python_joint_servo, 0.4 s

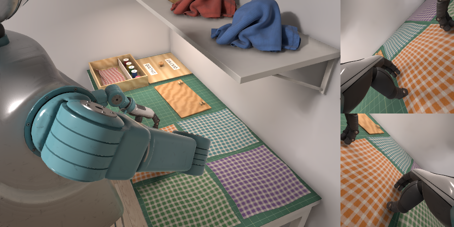R joints 54 3 -104 80 18 -88 119, 399 0 823, 0 0 -100, 92 -40 0, 46, tips 15 17 124, 21 77 125, 4 78 125. L joints 16 20 -24 86 25 -52 -3, 481 189 823, 0 0 -100, -92 40 0, 46, tips 15 -16 125, 21 -77 125, 4 -77 125. Torso joints 421. Base. Camera -85 -546 1587, 56 58 -59, 70 -71 -4
right.servo_j([0.935, 0.054, -1.807, 1.402, 0.310, -1.537, 2.069])
right.gripper.move(0.046)
right.move_thumb(0.015, 0.017, 0.124)
right.move_index(0.021, 0.077, 0.125)
right.move_middle(0.004, 0.078, 0.125)
left.servo_j([0.274, 0.352, -0.421, 1.493, 0.444, -0.916, -0.057])
left.gripper.move(0.046)
left.move_thumb(0.015, -0.016, 0.125)
left.move_index(0.021, -0.077, 0.125)
left.move_middle(0.004, -0.077, 0.125)
torso.move(0.421)
base.move(0.000, 0.000, 0.000)

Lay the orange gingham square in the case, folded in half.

right.servo_j([0.924, 0.049, -1.810, 1.379, 0.301, -1.520, 2.070])
right.gripper.move(0.045)
left.servo_j([0.274, 0.347, -0.424, 1.472, 0.443, -0.895, -0.064])
left.move_index(0.021, -0.078, 0.125)
left.move_middle(0.004, -0.078, 0.125)
